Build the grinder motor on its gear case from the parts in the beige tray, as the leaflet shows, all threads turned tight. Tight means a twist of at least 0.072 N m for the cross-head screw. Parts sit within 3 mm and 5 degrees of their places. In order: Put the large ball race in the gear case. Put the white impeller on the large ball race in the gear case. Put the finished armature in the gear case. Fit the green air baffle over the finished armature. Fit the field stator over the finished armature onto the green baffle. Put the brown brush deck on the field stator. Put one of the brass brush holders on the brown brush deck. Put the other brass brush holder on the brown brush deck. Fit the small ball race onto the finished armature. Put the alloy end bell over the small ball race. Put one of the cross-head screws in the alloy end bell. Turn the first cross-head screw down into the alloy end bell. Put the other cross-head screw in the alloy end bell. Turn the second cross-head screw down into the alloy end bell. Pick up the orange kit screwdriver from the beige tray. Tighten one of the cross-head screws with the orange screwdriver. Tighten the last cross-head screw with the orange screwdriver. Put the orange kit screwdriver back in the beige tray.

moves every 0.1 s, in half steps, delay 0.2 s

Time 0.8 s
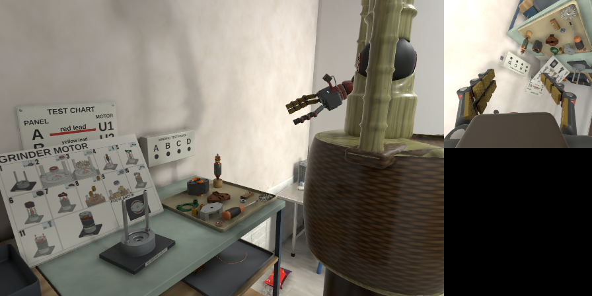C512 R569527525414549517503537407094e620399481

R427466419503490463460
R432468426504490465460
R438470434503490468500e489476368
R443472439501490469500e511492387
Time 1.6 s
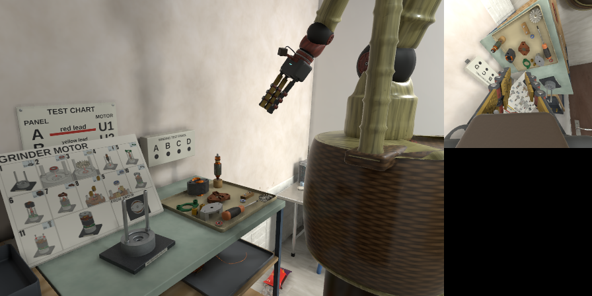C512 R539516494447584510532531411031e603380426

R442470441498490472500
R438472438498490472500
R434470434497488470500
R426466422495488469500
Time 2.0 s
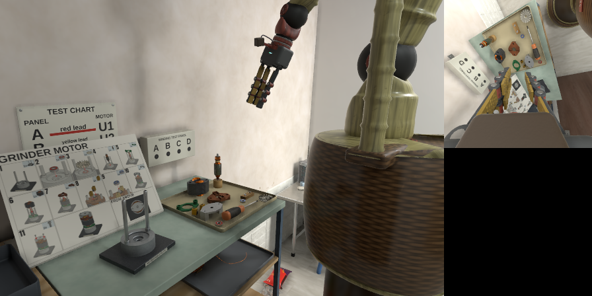C512 R527511482465593507544523413031e608377424

R419462412495488469500
R416462409495488469500
R418468415494490474500
R431484428493492481500
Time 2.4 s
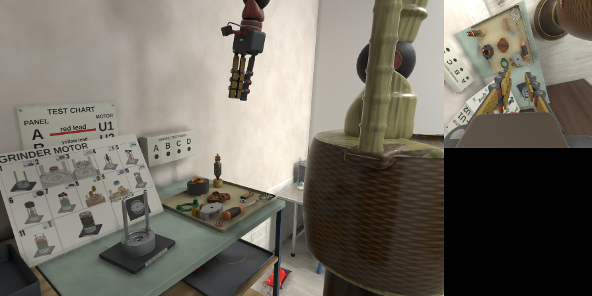C512 R510504465487599504554511417031e601375431

R453504447494494487500
R478522471
R495528489
R504516498496500502500
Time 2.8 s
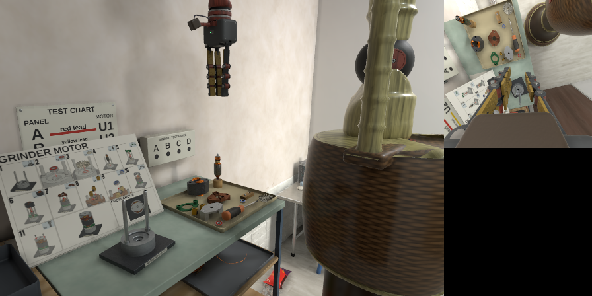C512 R497502452499600502559502419031e584376434

hold
hold
hold
hold
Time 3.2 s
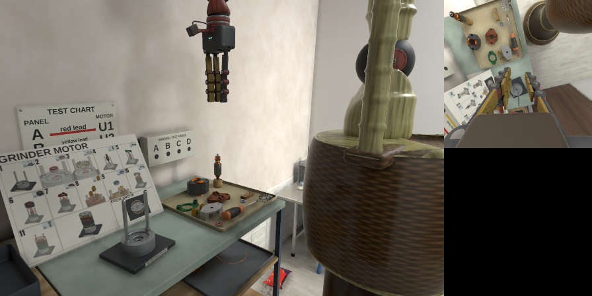C512 R497506451500600500559500420031e581377435

R503498501
hold
hold
hold
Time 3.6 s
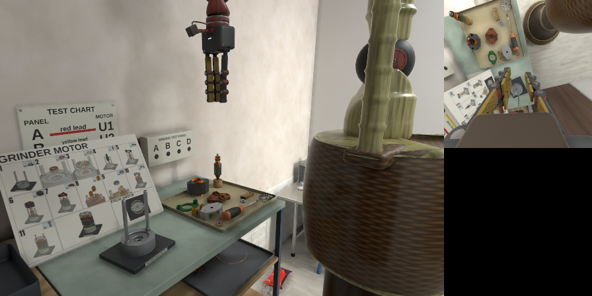C512 R496506451500600500559500420031e581377435

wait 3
R506496499
R506494499
R506494499
hold
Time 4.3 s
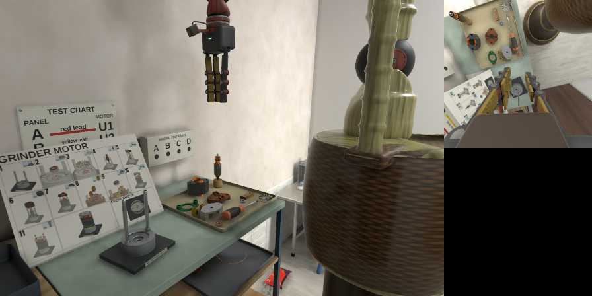C512 R497506451500600500559500420031e581377435

hold
hold
R504500500
R504504500e492512502
R504512500e494520501
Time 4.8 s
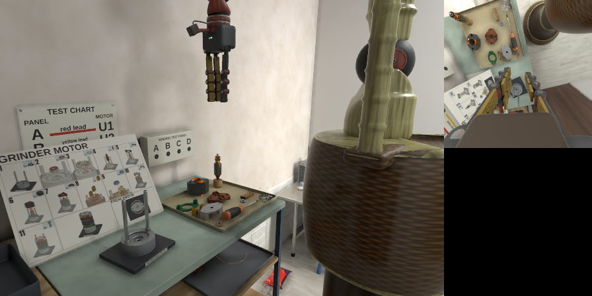C512 R497505451500600500559500420031e581377435

R504520498e494528501
R502526499e492532502
R502534499e492540502
R504540500e492546502
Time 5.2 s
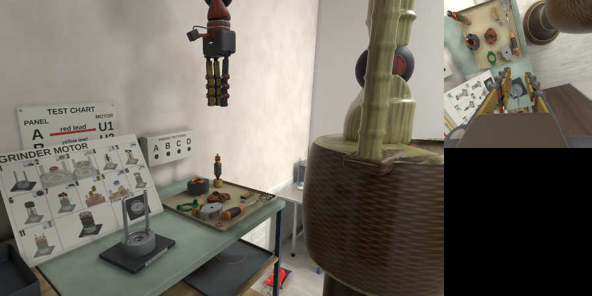C512 R497509451500600500559500420031e581380435

R504546500e492548502
R504552500e487550501
R504552500e487550501
R504548500e490548502
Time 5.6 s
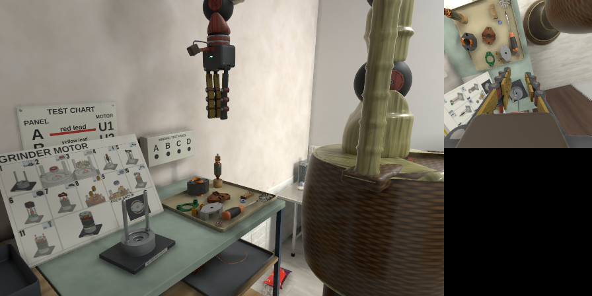C512 R497519451500600500559500420031e581389435

R504542500e492546502
R504540498e492546502
R504540498e494546501
R502540499e492548502
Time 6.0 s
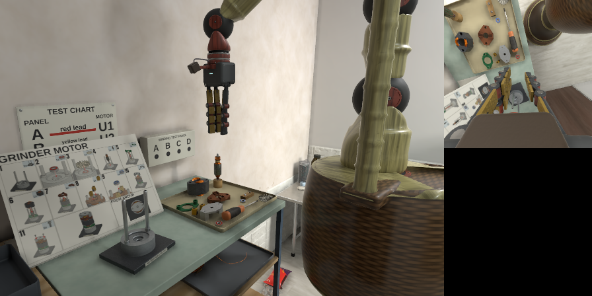C512 R497530451500600500559500420031e580398435

R503538501e494548501
R503540501e494548501
R504542500e494548501
R504546500e492548502
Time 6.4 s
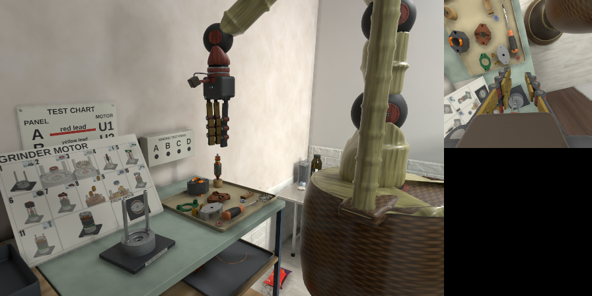C512 R497539451500600500559500420031e580408435

R504542498e494548501
R504542498e494548501
R502542499e492548502
R503542501e492548502
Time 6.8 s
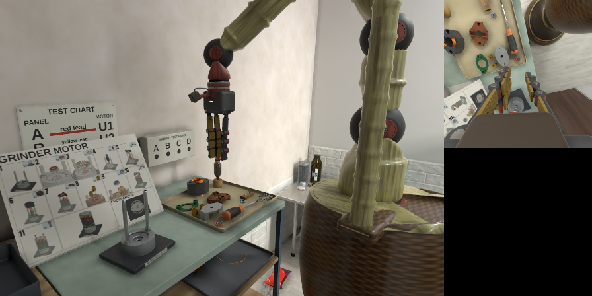C512 R497549451500600500559500420031e580418435

R503542501e494548501
R504544500e494548501
R504544500e492548502
R504540498e494546501
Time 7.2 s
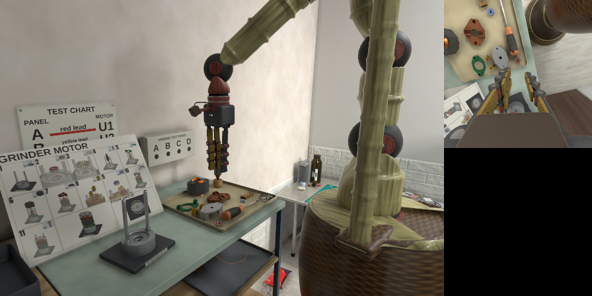C512 R497557451500600500559500420031e580427435

R502538499e494546501
R502540499e494546501
R503540501e494546501
R504542500e492546502
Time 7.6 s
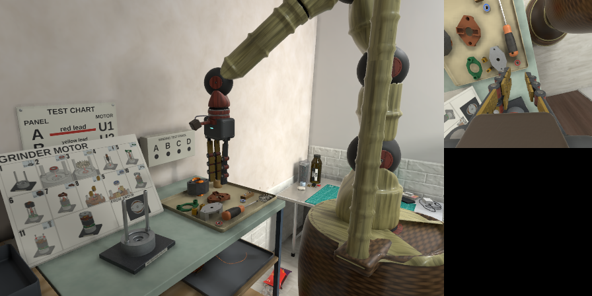C512 R497566451500600500559500420031e580437435

R503540501e494546501
R503540501e494546501
R502540499e494546501
R504540498e494546501
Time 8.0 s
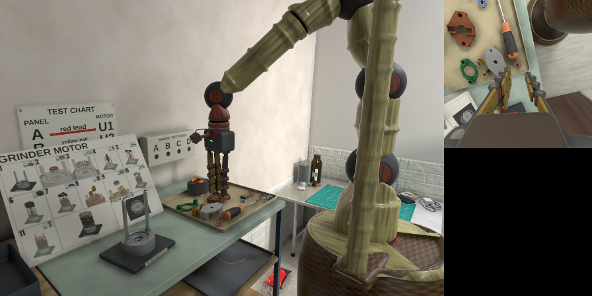C512 R497577451500600500559500420031e580446435

R504542498e494546501
R503542501e494546501
R503538501e496546500
R503532501e500544500
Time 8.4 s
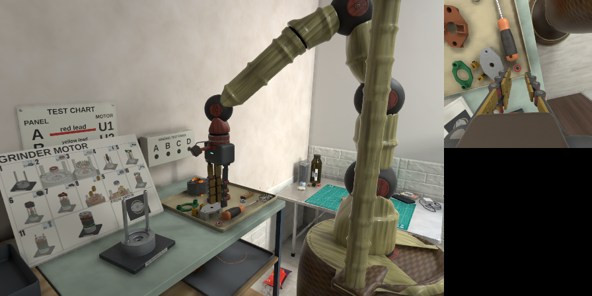C512 R497586451500600500559500420031e580455435

R502524499e500540500
R502518499e498528501
R502510499e494516501
hold
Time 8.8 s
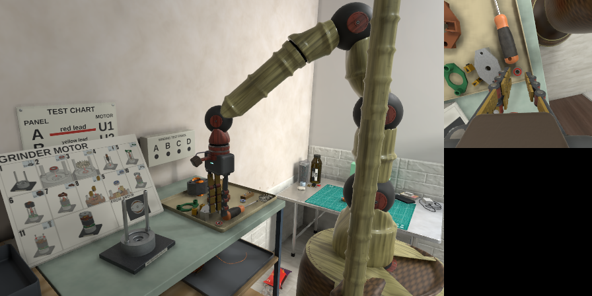C512 R497593451500600500559500420031e581464435

hold
hold
R503516501
R501532502
R501538502500502500500
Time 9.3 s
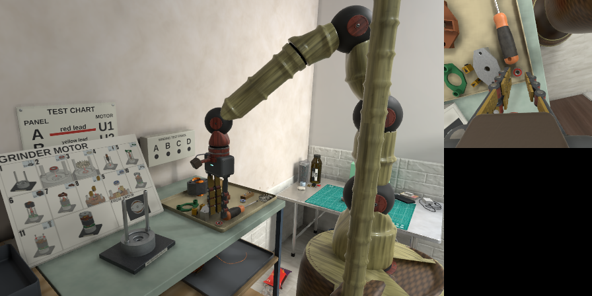C512 R497594451500600500559500420031e581466435

R502528499
R504514498
hold
hold
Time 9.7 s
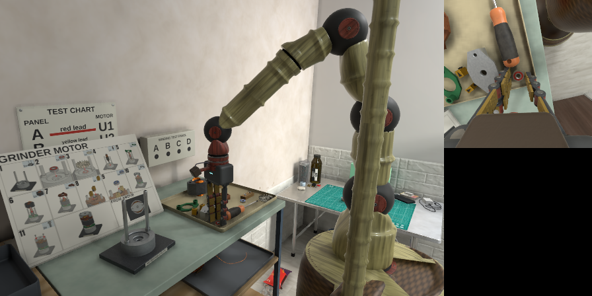C512 R496600451500600500559500419031e576467436

R503498501498500501488
R503498501
R503498501500500500500
hold
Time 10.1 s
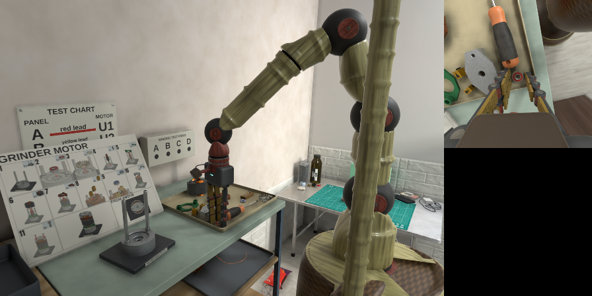C512 R496602451500600500559500419031e576467436

hold
hold
R502494499
R502478499
